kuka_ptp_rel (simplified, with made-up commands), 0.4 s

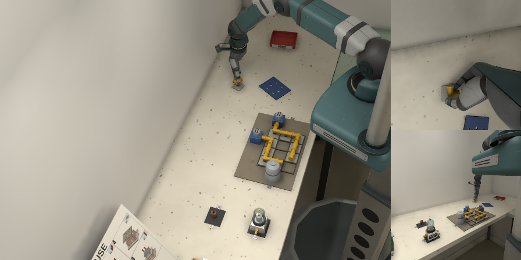R joints 6 80 61 38 31, 627 -34 832, -48 36 -80, 64 -48 -60, 11, tips 15 29 125, 15 66 126, 7 44 74. Torso joints 819. Base. Camera -383 1043 2315, 50 -40 -77, -71 -70 -9

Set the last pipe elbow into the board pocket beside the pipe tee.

PTP_REL {A1 -0.07, A2 -0.05, A3 0.42, A4 -0.38, A5 0.07}
GRIP(8.6)
SET_thumb({thumb_x 0.0, thumb_y 2.9, thumb_z 0.0})
SET_index({index_x 0.6, index_y -3.4, index_z -0.1})
